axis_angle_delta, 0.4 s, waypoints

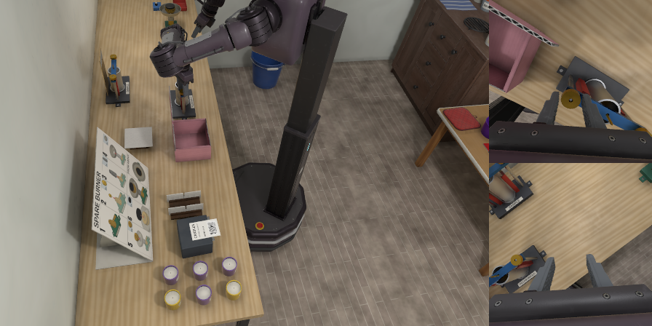R 518 -128 1058, 41 10 -91, 13 -99 -5, 50. L 414 150 952, 0 0 -100, 91 -42 0, 36. Base. Camera -377 1257 2105, 24 -59 -77, -88 -47 9

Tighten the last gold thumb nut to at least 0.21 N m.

right position: 0.0 0.0 0.0
left position: 0.0 0.0 0.0; rotation: 0.00 0.01 -1.00 18.4; gripper: 1.8
